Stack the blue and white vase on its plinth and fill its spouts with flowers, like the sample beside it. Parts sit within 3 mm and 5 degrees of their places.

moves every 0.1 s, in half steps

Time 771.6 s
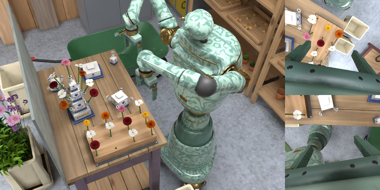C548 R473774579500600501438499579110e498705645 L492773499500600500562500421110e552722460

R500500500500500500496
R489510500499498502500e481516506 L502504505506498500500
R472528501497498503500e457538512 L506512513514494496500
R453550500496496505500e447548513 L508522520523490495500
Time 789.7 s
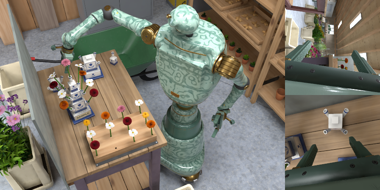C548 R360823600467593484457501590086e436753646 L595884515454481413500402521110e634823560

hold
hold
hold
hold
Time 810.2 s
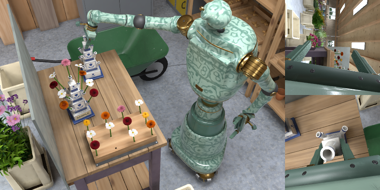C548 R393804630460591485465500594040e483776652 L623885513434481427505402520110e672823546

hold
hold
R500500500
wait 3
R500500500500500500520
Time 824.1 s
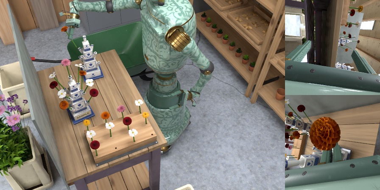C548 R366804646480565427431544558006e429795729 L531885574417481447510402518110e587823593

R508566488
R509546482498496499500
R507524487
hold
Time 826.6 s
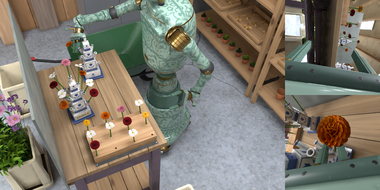C548 R372825639485564425429546554023e434806726 L531885574417481447510402518110e587823593

R508472532
R511460546503502499500
R516456550507506498500
R530456540514512496500
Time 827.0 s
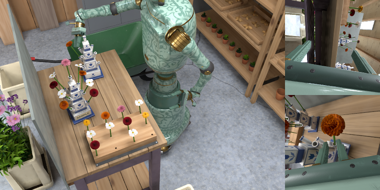C548 R374818647483566427431545557023e435800734 L531885574417481447510402518110e587823593

R546458527519518494500e505462540
R564460512521522495500
R577462500521524495500
R585464488521524495500
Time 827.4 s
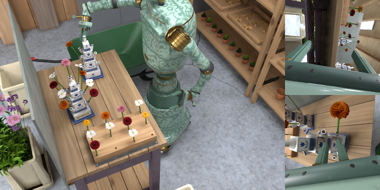C548 R387809651475576440442538573023e436792742 L531885574417481447510402518110e587823593

R585466475519522494500
R584470462514520496500
R576476453509518499500
R560482456504514499500
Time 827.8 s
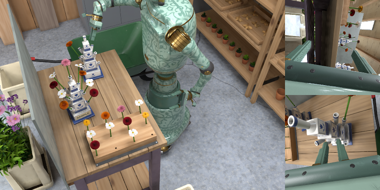C548 R404803644468582453455530584023e429786736 L531885574417481447510402518110e587823593

R541488462503508499500
R523494476500504500500
hold
hold
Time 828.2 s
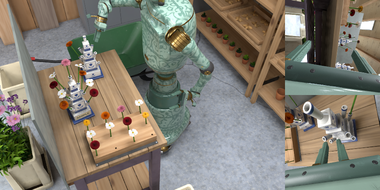C548 R409801638465582455459529586023e425785729 L531885574417481447510402518110e587823593

hold
B500502502
B499506506
B498513512
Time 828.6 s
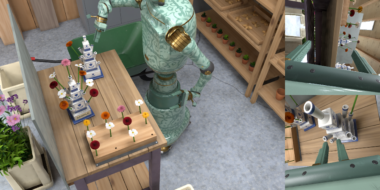C548 R409801638466582455459530586023e425785728 L531884574417481447510402518110e588823593

B497520519
B496528525
B495534531
B494539536
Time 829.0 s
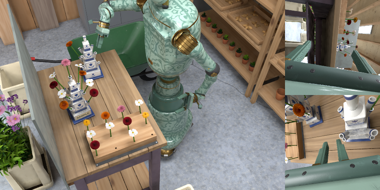C548 R416802620469582453453530583023e425785711 L543884564422481441509402519110e597823588

B493543540
B492547544
B492549546
B491551548
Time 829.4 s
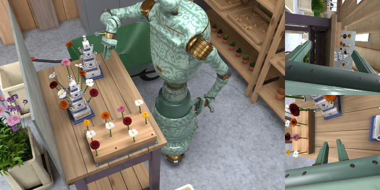C548 R429801594474582450444530577023e428785682 L561885552428481433507402520110e615823581

B491553549
B491552549
B491552548
B492549546
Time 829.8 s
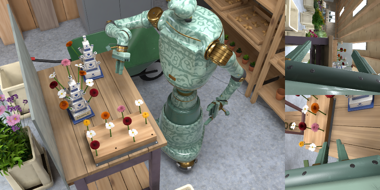C548 R453801558483583446432530567023e437785649 L590885539440481422504402521110e636823576

B493547543
B493542539
B494537535
B495531530
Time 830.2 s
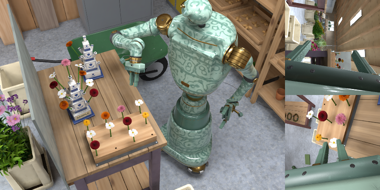C548 R475801534489583445425529559023e447785623 L612885531450481416501402521110e653823574

B496526524
B497520518
B499512511
hold
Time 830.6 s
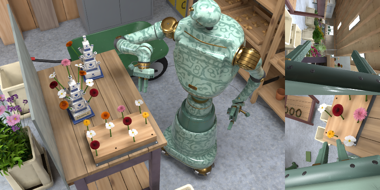C548 R486801524492583444421529554023e454785611 L623885529455481413500402521110e662823574

hold
hold
hold
R503498499
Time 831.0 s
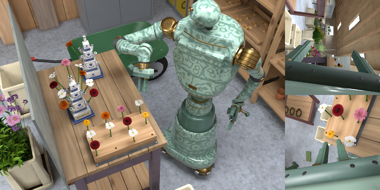C548 R485801525492582444421530554023e454785611 L623885529455481413500402521110e662823574

hold
hold
hold
hold
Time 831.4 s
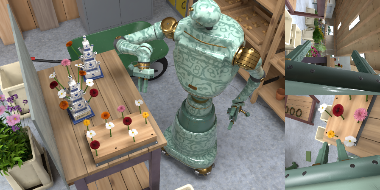C548 R485801524492582444421530554023e454785611 L623885529455481413500402521110e662823574

R500510477499504504500
R496522452497510508500
R495536426498518512500
R495544413497524516500
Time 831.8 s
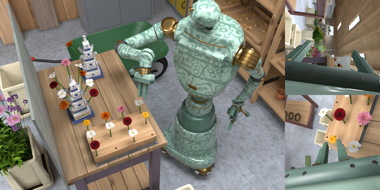C548 R485806516485581444424527559023e456789602 L623885529455481413500402521110e662823574

R498552410500528517500
R500552415502532518500
R500552422502534518500
R501550430504534518500
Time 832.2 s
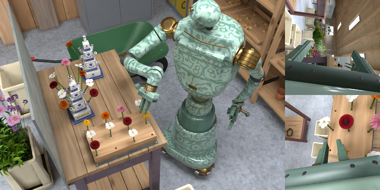C548 R484815500466579449434518573023e465794582 L623885529455481413500402521110e662823574

R502546439507532517500
R502542446507532517500
R500542451505534517500
R500542458505534515500
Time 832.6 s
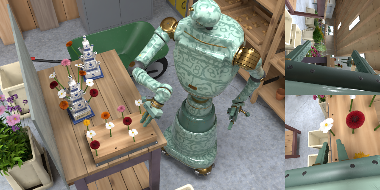C548 R484826486444575466454506589023e478797566 L623885529455481413500402521110e662823574

R498538463507534515500
R498534470509532516500
R495528477507532515500
R492524487506528513500
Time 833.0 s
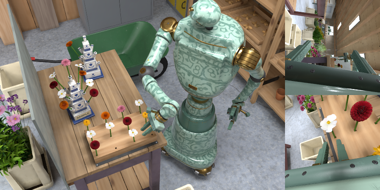C548 R484833480431571483474498596023e494796554 L623885529455481413500402521110e662823574

R485520495504520508500
R481518500502510505500
R485512501
R494504500
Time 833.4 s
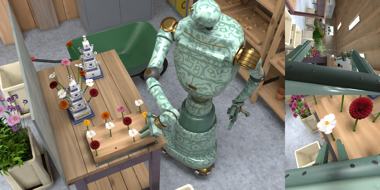C548 R480838478426567494486494599023e499795550 L623885529455481413500402521110e662823574

hold
hold
R485508499499500502500
R469520497
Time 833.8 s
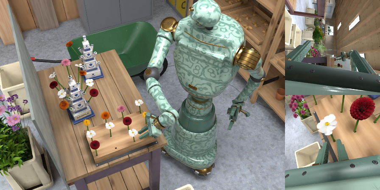C548 R478839478425566494486494599023e499795550 L623885529455481413500402521110e662823574

R459528496501500503500
R459530496
R467524497
R477518498
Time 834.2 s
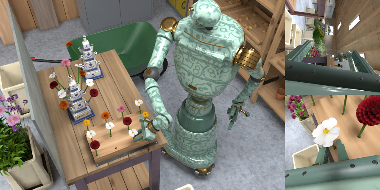C548 R470844477425565494487493599023e499794550 L623885529455481413500402521110e662823574

R487510500
hold
hold
R502498501498500499487
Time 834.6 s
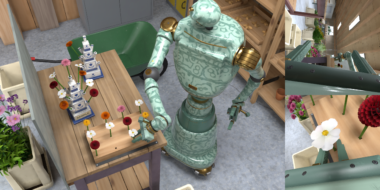C548 R469845477425565494486493599022e499794550 L623885529455481413500402521110e662823574

hold
R500500500
hold
hold
hold
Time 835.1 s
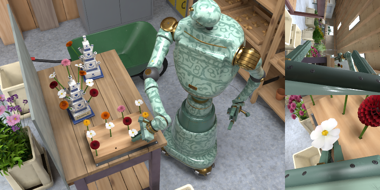C548 R469846477425566494486494599009e498795550 L623885529455481413500402521110e662823574

R500498500500500500503
R500498500500500500503
R502500501500500500497
hold
